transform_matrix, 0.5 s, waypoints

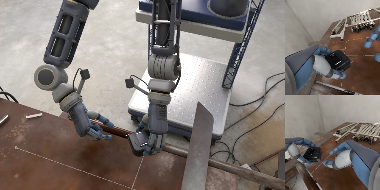R 863 -81 851, -26 77 -58, 95 32 0, 13, tips 13 22 105, 12 57 105, 5 37 63, -8 34 56. L 843 15 823, 35 -33 -88, -78 -62 -8, 65, tips 12 -1 105, 17 -79 106, 3 -78 105, -11 -76 102. Camera 1194 148 1470, -60 -23 -77, -35 94 -1
right matrix: -0.183 0.947 -0.265 0.863 0.547 0.322 0.773 -0.081 0.817 -0.003 -0.577 0.851; gripper: 0.013; thumb: 0.013 0.022 0.105; index: 0.012 0.057 0.105; middle: 0.005 0.037 0.063; ring: -0.008 0.034 0.056
left matrix: 0.516 -0.782 0.349 0.843 -0.715 -0.618 -0.327 0.015 0.472 -0.081 -0.878 0.823; gripper: 0.065; thumb: 0.012 -0.001 0.105; index: 0.017 -0.079 0.106; middle: 0.003 -0.078 0.105; ring: -0.011 -0.076 0.102

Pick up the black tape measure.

right matrix: -0.182 0.947 -0.264 0.860 0.547 0.321 0.773 -0.069 0.817 -0.003 -0.577 0.843; thumb: 0.013 0.021 0.105
left matrix: 0.559 -0.743 0.368 0.843 -0.682 -0.664 -0.305 0.013 0.471 -0.080 -0.879 0.826; gripper: 0.050; thumb: 0.012 -0.024 0.104; index: 0.018 -0.068 0.107; middle: 0.003 -0.070 0.105; ring: -0.010 -0.072 0.102
